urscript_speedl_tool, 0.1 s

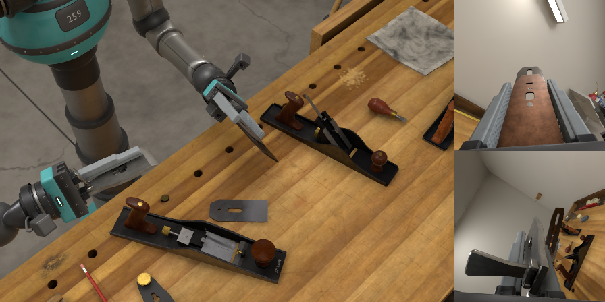R -166 688 513, 90 -12 41, 28 89 -35, 12. L 6 782 655, 34 -36 -87, -68 -73 4, 52. Camera 1080, -3 79 61, 100 4 0

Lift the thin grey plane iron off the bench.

speedl(in_tool([-0.053, 0.038, 0.180, 0.23, -0.02, -0.97]), a=5) # right
rq_move(255) # right
speedl(in_tool([0.060, 0.109, 0.223, -0.27, 0.32, -1.06]), a=5) # left
rq_move(122) # left
